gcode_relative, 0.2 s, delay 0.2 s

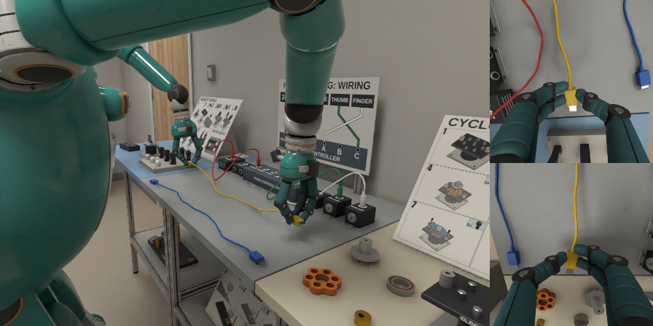R 453 -287 855, 1 5 -100, 100 7 2, 10, tips 0 -14 145, 12 12 146, -12 13 146. L 451 259 862, 8 -15 -99, -98 18 -11, 10, tips 0 14 145, 12 -12 146, -12 -14 146. Base. Camera 26 -729 1126, 54 80 -25, 83 -56 1

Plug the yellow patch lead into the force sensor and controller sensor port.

T1 G91 G1 X5.0 Y11.9 Z19.8 A8.2 B-1.8 C-9.1 S0.0
T2 G91 G1 X4.9 Y-26.1 Z23.4 A-9.7 B-9.6 C-1.5 S0.0
